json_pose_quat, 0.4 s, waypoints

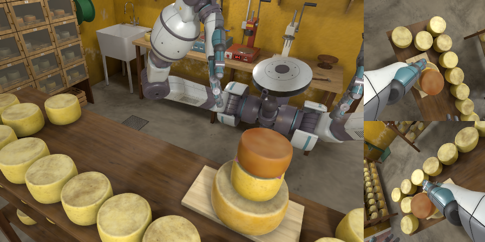R 595 -36 452, -10 94 -33, 60 -20 -77, 34, tips 72 128 92, 38 178 119, 6 186 130. L 584 114 475, 31 -85 -42, -13 -48 87, 35, tips 72 -128 92, 37 -177 121, 6 -189 126. Camera 1208 92 694, -72 -38 -58, -49 87 4
{"right": {"position": [0.595, -0.036, 0.452], "rotation": [0.561, -0.762, -0.288, -0.146], "gripper": 0.034, "thumb": [0.072, 0.128, 0.092], "index": [0.038, 0.178, 0.119], "middle": [0.006, 0.186, 0.130]}, "left": {"position": [0.584, 0.114, 0.475], "rotation": [0.510, 0.843, 0.023, 0.169], "gripper": 0.035, "thumb": [0.072, -0.128, 0.092], "index": [0.037, -0.177, 0.121], "middle": [0.006, -0.189, 0.126]}}

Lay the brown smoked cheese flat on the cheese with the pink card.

{"right": {"position": [0.594, -0.037, 0.452], "middle": [0.006, 0.190, 0.126]}, "left": {"position": [0.583, 0.114, 0.476], "gripper": 0.036, "thumb": [0.073, -0.128, 0.092], "index": [0.037, -0.179, 0.117]}}
